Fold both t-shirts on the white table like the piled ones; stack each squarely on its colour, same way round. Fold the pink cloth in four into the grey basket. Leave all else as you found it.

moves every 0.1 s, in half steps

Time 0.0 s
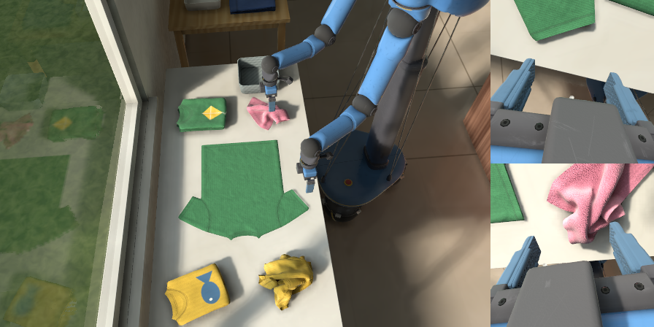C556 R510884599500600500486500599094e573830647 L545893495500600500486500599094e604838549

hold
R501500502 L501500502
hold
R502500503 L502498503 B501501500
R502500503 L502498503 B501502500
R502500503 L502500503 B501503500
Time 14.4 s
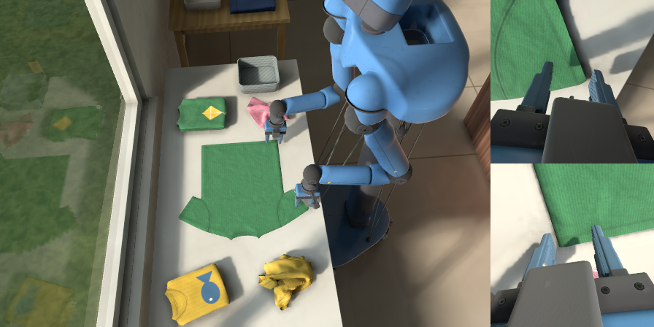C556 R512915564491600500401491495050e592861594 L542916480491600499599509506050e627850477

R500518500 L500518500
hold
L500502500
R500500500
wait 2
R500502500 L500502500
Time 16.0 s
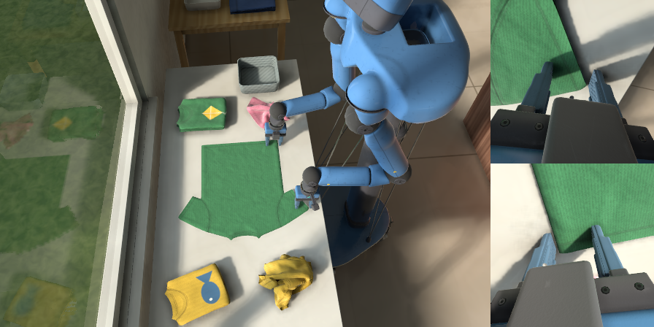C556 R512919564491600499401491494050e592861594 L542919480491600499599509506050e626851477

hold
R498504501500500500500
hold
hold
R497504499500500500494 L497504499500500500494
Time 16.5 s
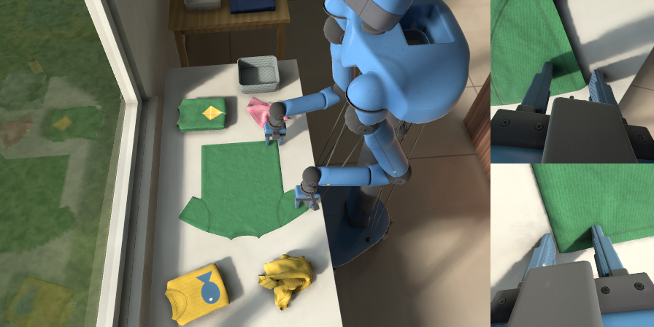C556 R512919564492600499401492494050e592861593 L542919480491600499599509506050e626851477

R496504500 L496504500
R493504500499500503488 L493504500501500502487
R491504501 L490504499
R488504500499500503482 L488504500501500502490
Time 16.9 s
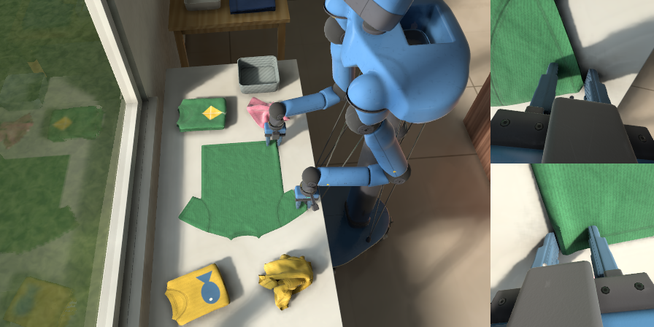C556 R512919564492600499401492494039e591861593 L541919480491600500599509506038e625851478

R486504499 L490504499500500500490
R487502498500500500490 L490502499500500500495
R487502498501500502490 L490502499
R491502501501500502495 L490504499499500503493
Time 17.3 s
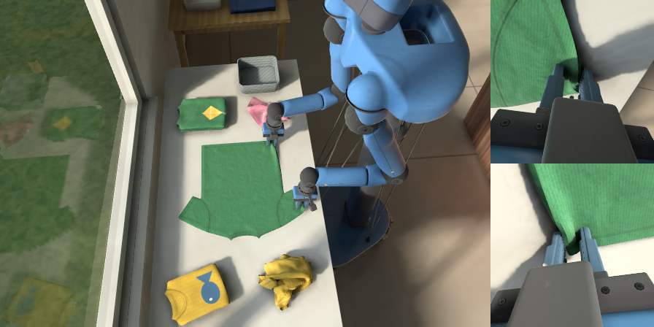C556 R510919564492600500401492494023e589862592 L539919479492600500599508506024e623852478

R493502500 L493504500
R493502500498500501490 L494502501500500500493
R491502501 L491502501
R491504501500500500493 L493504500500500500495
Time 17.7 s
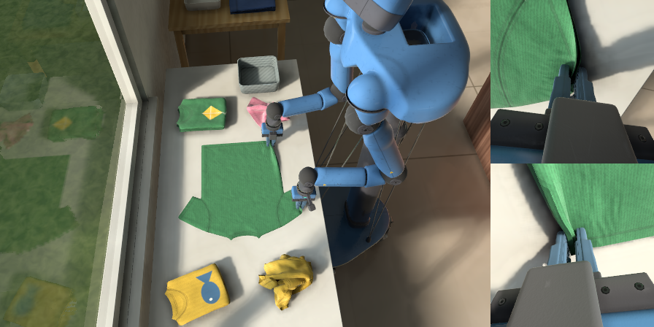C556 R509919564491600499401491494013e589862592 L538919480491600500599509506010e622853478

R491504501502500499493 L493504500500500500495
R496504500 L495504499
hold
hold
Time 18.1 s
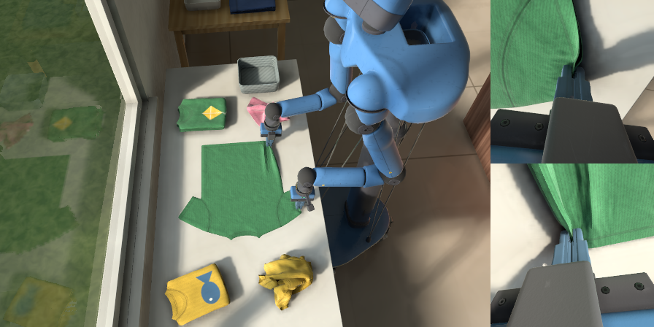C556 R507919564491600500401491494004e587862591 L537919479491600500599509506004e621853478

hold
R497498499499500498500 L493492500500502500500
R496492500 L488476500
R493488500501500497500 L483466498499500503500
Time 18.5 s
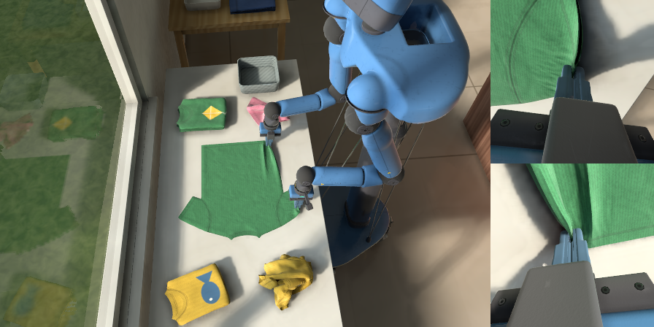C556 R507918564492600499400492494004e587862591 L535916479490600500599510506004e620854478

R493486500500500496500 L478460499500500504500
R493484500500500496500 L474456499
R490482499500500496500 L469454499499500503500
R486482499500500496500 L461454497500500504500
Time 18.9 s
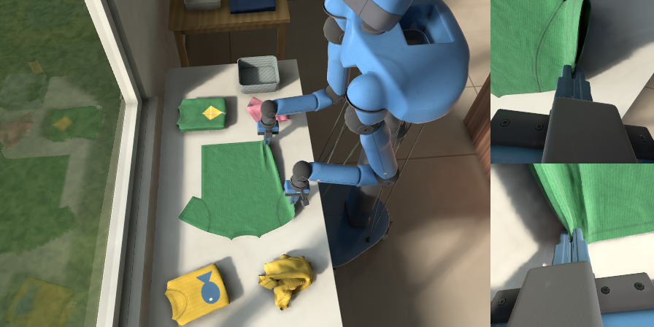C556 R505914564496600499400496494004e583863590 L529906479487599499599513506004e616856479

R484482500501500495500 L452456498500500504500
R483482498501500495500 L448458498499500503500
R481482500500500496500 L442458497499500503500
R478484499500500496500 L435464496
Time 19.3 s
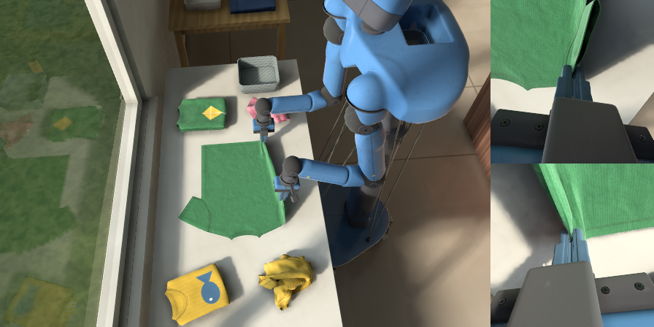C556 R501910564499600499400499494004e578863588 L516896478485599499599515506004e604860479

R478486499500500493500 L431470497
R476488498500500493500 L426478497499500498500
R474490499501500495500 L426484497
R474494499501500495500 L424492496500502496500
